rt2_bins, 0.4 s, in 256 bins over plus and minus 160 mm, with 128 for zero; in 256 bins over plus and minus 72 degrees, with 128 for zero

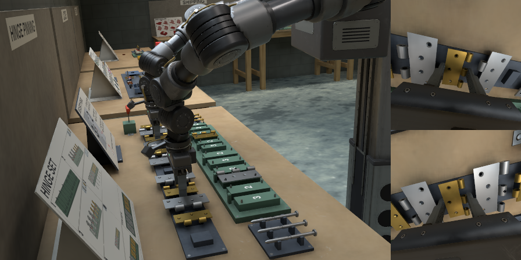R 628 -225 20, 2 -9 -100, 24 -97 9, 50. L 516 230 21, 2 -8 -100, 23 -97 8, 50. Base. Camera 439 1233 514, 3 -95 -31, -100 -1 -6

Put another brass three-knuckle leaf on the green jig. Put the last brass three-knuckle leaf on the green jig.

0 127 128 145 128 128 128 161 125 120 156 128 128 128 161 128 128 128
